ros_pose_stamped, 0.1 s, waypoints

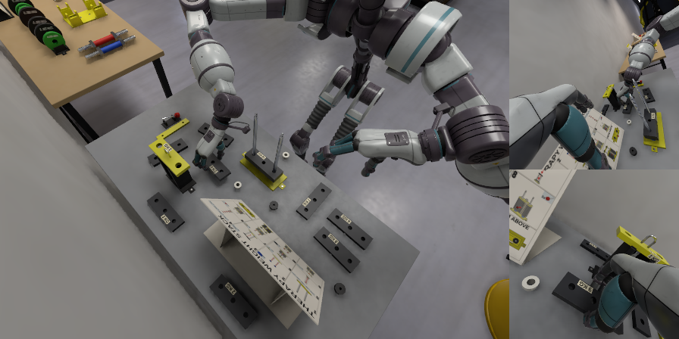R 726 -158 60, 2 -1 -100, 100 -7 2, 50, tips 21 21 153, 31 91 154, 6 91 155. L 599 263 384, 18 -24 -95, -59 75 -30, 119, tips 21 14 152, 30 -130 154, 6 -130 154. Base. Camera 985 303 881, -38 -33 -87, -70 72 3
right_pose: {position: {x: 0.7260, y: -0.1577, z: 0.0601}, orientation: {x: 0.730, y: 0.684, z: 0.005, w: 0.010}}
right_gripper: {position: 0.0496}
right_thumb: {thumb_x: 0.0212, thumb_y: 0.0213, thumb_z: 0.1533}
right_index: {index_x: 0.0305, index_y: 0.0911, index_z: 0.1544}
right_middle: {middle_x: 0.0061, middle_y: 0.0915, middle_z: 0.1549}
left_pose: {position: {x: 0.5989, y: 0.2627, z: 0.3845}, orientation: {x: -0.321, y: 0.935, z: -0.145, w: 0.047}}
left_gripper: {position: 0.1190}
left_thumb: {thumb_x: 0.0215, thumb_y: 0.0137, thumb_z: 0.1519}
left_index: {index_x: 0.0299, index_y: -0.1297, index_z: 0.1536}
left_middle: {middle_x: 0.0058, middle_y: -0.1302, middle_z: 0.1545}
base: {forward: 0.0000, left: 0.0000, turn_left: 0.000}

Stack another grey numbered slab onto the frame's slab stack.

right_pose: {position: {x: 0.7251, y: -0.1572, z: 0.0638}, orientation: {x: 0.728, y: 0.685, z: 0.007, w: 0.009}}
right_gripper: {position: 0.0350}
right_thumb: {thumb_x: 0.0246, thumb_y: 0.0590, thumb_z: 0.1432}
right_index: {index_x: 0.0292, index_y: 0.0678, index_z: 0.1482}
right_middle: {middle_x: 0.0064, middle_y: 0.0785, middle_z: 0.1512}
left_pose: {position: {x: 0.5977, y: 0.2630, z: 0.3848}, orientation: {x: -0.321, y: 0.935, z: -0.146, w: 0.047}}
base: {forward: 0.0006, left: 0.0000, turn_left: 0.000}
